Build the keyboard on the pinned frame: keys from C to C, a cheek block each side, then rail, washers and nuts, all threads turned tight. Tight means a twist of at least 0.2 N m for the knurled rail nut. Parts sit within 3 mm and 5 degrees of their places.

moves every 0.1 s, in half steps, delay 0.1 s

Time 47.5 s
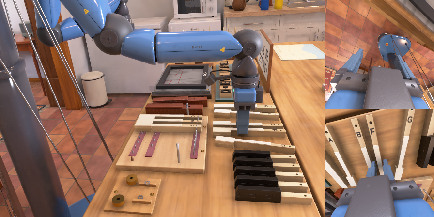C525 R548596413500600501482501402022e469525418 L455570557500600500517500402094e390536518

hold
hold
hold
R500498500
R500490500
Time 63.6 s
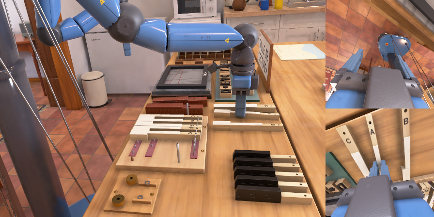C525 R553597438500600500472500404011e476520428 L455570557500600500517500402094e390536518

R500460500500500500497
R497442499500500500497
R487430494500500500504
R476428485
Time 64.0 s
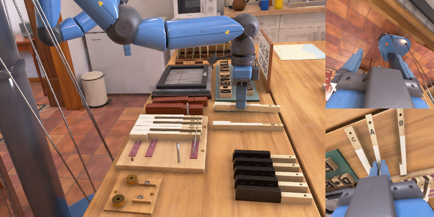C525 R553588438500600500472500404011e474522428 L455570557500600500517500402094e390536518

R454446474500498500500
R433470462500496500500
R419490453
R411498447499496503500
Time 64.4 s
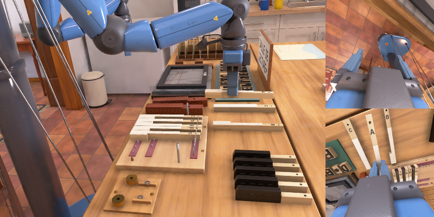C525 R544577433501600500474501404011e464528425 L455570557500600500517500402094e390536518

R408502446499496503500
R408502446500496500500
R408500446500496500500
R407500448499496503500
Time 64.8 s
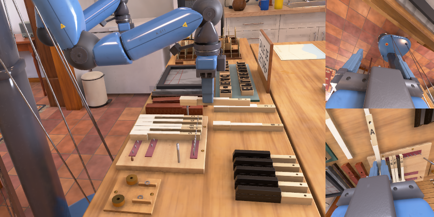C525 R524577422501600500476501403011e446535421 L455570557500600500517500402094e390536518

R409502448499496503500
R411502447
R414504450500498500500
R422510456498496501500
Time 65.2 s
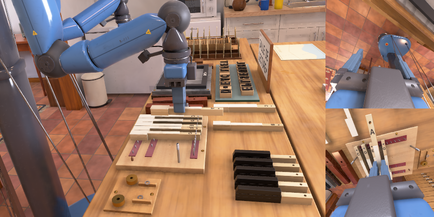C525 R504577410500600500479501402011e427537420 L455570557500600500517500402094e390536518

R444526467
R464540477498498501500
R481538488500498500500
R492526496
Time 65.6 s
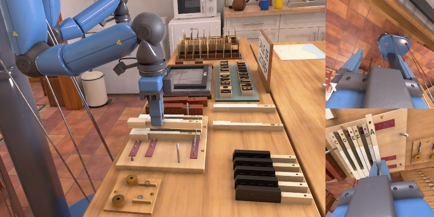C525 R491582403500600500481500402011e415537423 L455570557500600500517500402094e390536518

R500512500
hold
hold
R498500501
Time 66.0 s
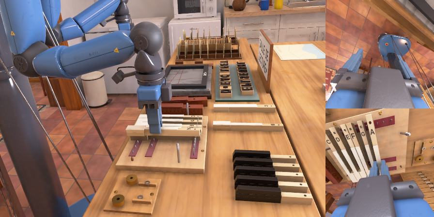C525 R490585403500600500482500402011e413537424 L455570557500600500517500402094e390536518

hold
R500504500
R500508500501498502500
R500512500
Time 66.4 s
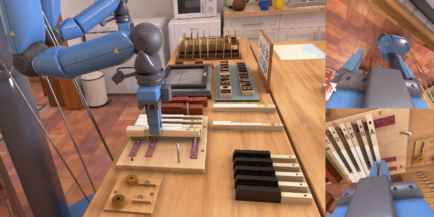C525 R490586403500600500482500402011e413537424 L455570557500600500517500402094e390536518

R500512500
R500516500
R500520500
R500518500
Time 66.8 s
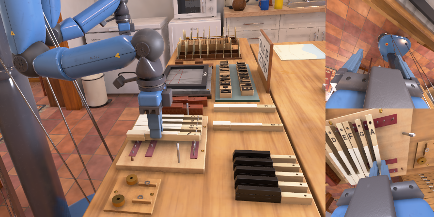C525 R490590403499600500482500402011e413537424 L455570557500600500517500402094e390536518

R500516500
R500510500
hold
hold
